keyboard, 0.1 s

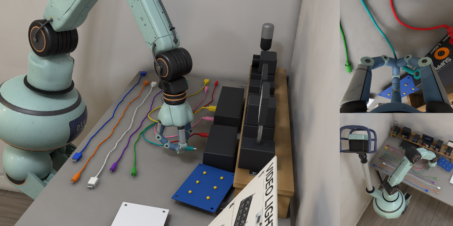R 41 621 1009, 8 100 -2, 98 -9 -20, 0, tips 0 -7 133, 6 4 133, -6 3 132. Base. Camera 652, 1 45 89, 100 -3 0

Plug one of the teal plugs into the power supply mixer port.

> f1 z15 thumb 0 -3 3 index 3 2 5 middle -3 2 5
